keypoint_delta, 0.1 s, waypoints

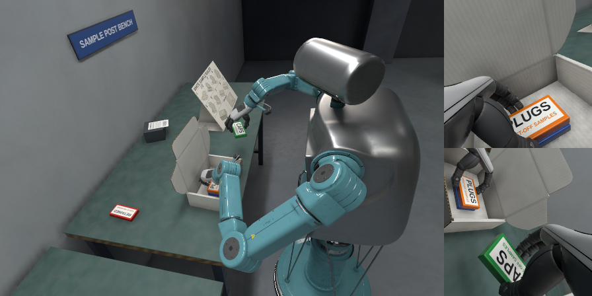R 13 642 973, -5 97 26, -98 0 -19, 49, tips 15 16 124, 21 80 126, 4 80 125. L -108 766 751, 12 93 36, 95 0 -32, 53, tips 15 -9 125, 21 -77 126, 4 -77 125. Base. Camera 1604, -6 61 79, 99 10 0

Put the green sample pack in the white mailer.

R501500501485501496514501502t500521496i500490499m500489498 L500498500510499497490501503t500505500i500493500m500493500 B500500500
